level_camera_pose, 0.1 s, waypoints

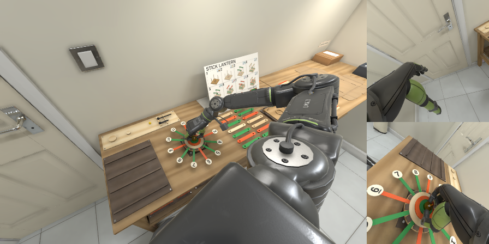R 55 575 400, 0 100 0, -96 0 -27, 10, tips 18 29 106, 17 65 108, 7 44 65, -10 40 58, -22 40 53. L -571 263 -174, 0 100 0, 66 0 -75, 96, tips 15 12 123, 21 -106 124, 4 -106 125, -13 -107 122, -28 -104 102. Base. Head -41 48. Camera 607, 0 74 67, 100 0 0
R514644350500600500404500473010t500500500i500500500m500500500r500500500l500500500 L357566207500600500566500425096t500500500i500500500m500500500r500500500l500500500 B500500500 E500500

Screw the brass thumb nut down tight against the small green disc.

R514644350500600501400500499000t500505498i501493497m500500499r500501499l500501499 E502500
